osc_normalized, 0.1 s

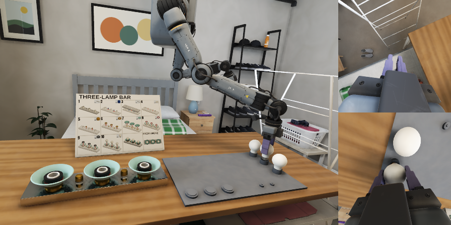R 567 -270 81, 0 0 -100, -50 -87 0, 56. L 438 301 271, 48 13 -87, -4 -98 -17, 14. Base. Camera 292 -1194 446, -22 94 -26, 97 24 8

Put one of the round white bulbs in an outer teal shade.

[-0.025, -0.029, 0.057, -0.001, -0.003, 0.014, -0.09, 0.000, 0.000, 0.000, 0.000, 0.000, 0.000, 0.70, 0.000, 0.000, 0.000]
